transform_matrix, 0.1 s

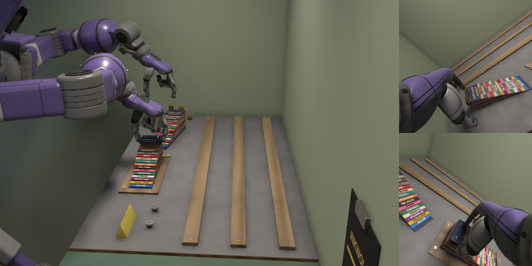R 472 150 75, 1 0 -100, 100 0 1, 34, tips 15 13 124, 15 81 125, 7 44 63, -10 42 56. L 458 424 123, 0 0 -100, -100 -1 0, 48, tips 15 -3 124, 15 -90 126, 6 -44 74, -10 -40 66. Base. Camera 706 -1086 558, -7 93 -35, 100 8 0
right matrix: -0.001 1.000 0.014 0.472 1.000 0.000 0.004 0.150 0.004 0.014 -1.000 0.075; gripper: 0.034; thumb: 0.015 0.013 0.124; index: 0.015 0.081 0.125; middle: 0.007 0.044 0.063; ring: -0.010 0.042 0.056
left matrix: 0.008 -1.000 0.002 0.458 -1.000 -0.008 0.003 0.424 -0.003 -0.002 -1.000 0.123; gripper: 0.048; thumb: 0.015 -0.003 0.124; index: 0.015 -0.090 0.126; middle: 0.006 -0.044 0.074; ring: -0.010 -0.040 0.066
base: 0.000 0.000 0.000

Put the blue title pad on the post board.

right matrix: -0.001 1.000 0.014 0.472 1.000 0.001 0.004 0.150 0.004 0.014 -1.000 0.072; gripper: 0.019; thumb: 0.015 0.026 0.122; index: 0.016 0.067 0.124
left matrix: 0.008 -1.000 0.001 0.458 -1.000 -0.008 0.003 0.424 -0.003 -0.001 -1.000 0.123; thumb: 0.015 -0.004 0.124; ring: -0.010 -0.040 0.065
